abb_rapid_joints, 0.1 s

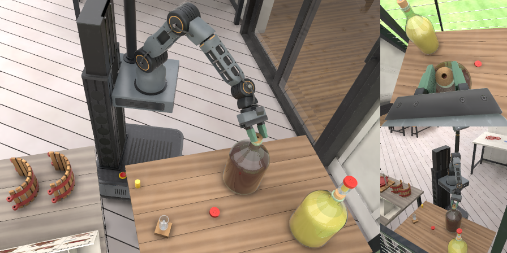R joints 34 24 100 -82 21 -83, 522 -386 1033, 42 -71 -57, -86 -51 -1, 35. Torso joints 463. Base. Camera 230 -1204 2057, 2 63 -78, 99 7 9
MoveAbsJ [33.5,23.8,100.3,-81.5,21.2,-83.1], vmax, fine, tool0;
g_MoveTo 34.5;
Set_torso [463.0];
Set_base [0.0,0.0,0.0];

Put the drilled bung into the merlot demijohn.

MoveAbsJ [33.5,23.8,100.3,-81.4,21.2,-83.3], vmax, fine, tool0;
g_MoveTo 58.8;
Set_base [0.1,0.0,0.0];
